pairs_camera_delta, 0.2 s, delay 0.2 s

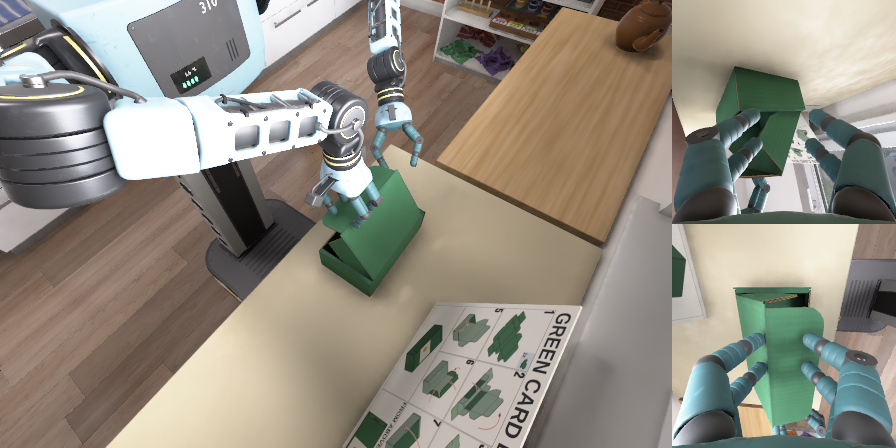R 27 -29 633, 12 56 82, -79 -44 42, 39, tips 19 -28 131, 19 28 131, -19 28 131, -19 -28 131. L 146 -142 770, 14 99 8, 97 -12 -23, 50, tips 19 33 131, 19 -33 131, -19 -33 131, -19 33 131. Base. Camera 1443, -5 -53 -85

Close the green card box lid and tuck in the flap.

R: position x=+0 y=+0 z=+0 grip=-1 thumb thumb_x=+0 thumb_y=+0 thumb_z=+0 index index_x=+0 index_y=+0 index_z=+0 middle middle_x=+0 middle_y=-1 middle_z=+0 ring ring_x=+0 ring_y=+0 ring_z=+0 | L: position x=+4 y=+8 z=-3 rotation rx=+11.5 ry=+6.0 rz=+10.0 grip=+8 thumb thumb_x=+0 thumb_y=+3 thumb_z=+0 index index_x=+0 index_y=-4 index_z=+0 middle middle_x=+0 middle_y=-4 middle_z=+0 ring ring_x=+0 ring_y=+4 ring_z=+0 | base forward=+0 left=+0 turn_left=+0.0
